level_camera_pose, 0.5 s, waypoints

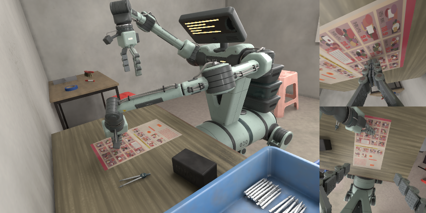R -134 171 805, 0 100 0, -48 0 88, 116. L -237 432 710, -22 83 51, -91 0 -40, 0. Camera 454, -5 38 92, 99 13 0
R466543451500600500452500588116 L441608427478583551409500460000

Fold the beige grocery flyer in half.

R473549464516598507473498596106 L443609428478583551409500460000
